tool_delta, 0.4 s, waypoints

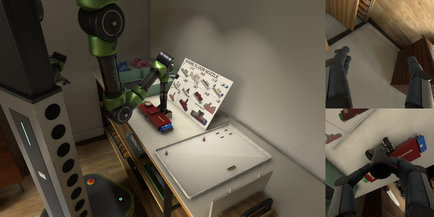R 17 604 1111, 0 100 -1, 4 -1 -100, 35, tips 0 -25 144, 12 27 146, -12 26 146. L -667 676 1287, -13 88 46, -53 33 -78, 126, tips 0 75 145, 12 -74 147, -12 -74 147. Base. Camera 1529, 1 53 85, 100 -2 0

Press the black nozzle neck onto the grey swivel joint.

R500500503500500500503t500498500i500502500m500502500 L500500500500500500500 B500500500
